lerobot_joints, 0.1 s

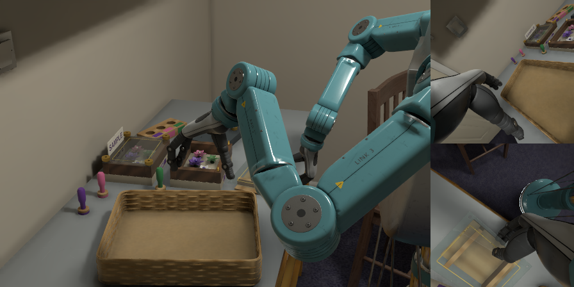R joints 78 42 -124 105 39 -49 -89, 444 -244 811, 81 0 -58, -58 0 -81, 16, tips 15 31 124, 24 62 126, 7 63 125. L joints 44 43 -32 123 37 -98 45, 478 233 1056, 0 0 -100, -100 0 0, 96, tips 15 12 123, 21 -106 124, 4 -106 125. Torso joints 377. Base. Camera 68 1084 1547, 37 -83 -42, -91 -41 -1
{"right_j1.pos": 78.1, "right_j2.pos": 42.4, "right_j3.pos": -124.3, "right_j4.pos": 104.6, "right_j5.pos": 38.7, "right_j6.pos": -49.5, "right_j7.pos": -89.4, "right_grip.pos": 17, "right_thumb_x.pos": 14.9, "right_thumb_y.pos": 31.2, "right_thumb_z.pos": 124.5, "right_index_x.pos": 23.6, "right_index_y.pos": 62.1, "right_index_z.pos": 125.6, "right_middle_x.pos": 6.7, "right_middle_y.pos": 62.6, "right_middle_z.pos": 125.1, "left_j1.pos": 44.2, "left_j2.pos": 42.6, "left_j3.pos": -32.5, "left_j4.pos": 123.1, "left_j5.pos": 37.0, "left_j6.pos": -97.6, "left_j7.pos": 45.0, "left_grip.pos": 100, "left_thumb_x.pos": 15.2, "left_thumb_y.pos": 12.0, "left_thumb_z.pos": 123.1, "left_index_x.pos": 21.2, "left_index_y.pos": -105.7, "left_index_z.pos": 124.2, "left_middle_x.pos": 4.1, "left_middle_y.pos": -106.2, "left_middle_z.pos": 125.3, "t1.pos": 377.3, "forward.pos": 0.0, "left.pos": 0.0, "turn_left.pos": 0.0}

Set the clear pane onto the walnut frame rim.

{"right_j1.pos": 78.0, "right_j2.pos": 42.4, "right_j3.pos": -124.3, "right_j4.pos": 104.5, "right_j5.pos": 38.7, "right_j6.pos": -49.4, "right_j7.pos": -89.5, "right_grip.pos": 15, "right_thumb_x.pos": 14.9, "right_thumb_y.pos": 34.1, "right_thumb_z.pos": 124.5, "right_index_x.pos": 23.6, "right_index_y.pos": 59.1, "right_index_z.pos": 125.6, "right_middle_x.pos": 6.7, "right_middle_y.pos": 60.2, "right_middle_z.pos": 125.2, "left_j1.pos": 44.2, "left_j2.pos": 42.6, "left_j3.pos": -32.5, "left_j4.pos": 123.1, "left_j5.pos": 37.0, "left_j6.pos": -97.6, "left_j7.pos": 45.0, "left_grip.pos": 100, "left_thumb_x.pos": 15.2, "left_thumb_y.pos": 12.0, "left_thumb_z.pos": 123.1, "left_index_x.pos": 21.2, "left_index_y.pos": -105.7, "left_index_z.pos": 124.2, "left_middle_x.pos": 4.1, "left_middle_y.pos": -106.2, "left_middle_z.pos": 125.3, "t1.pos": 377.3, "forward.pos": 0.0, "left.pos": -0.1, "turn_left.pos": 0.0}
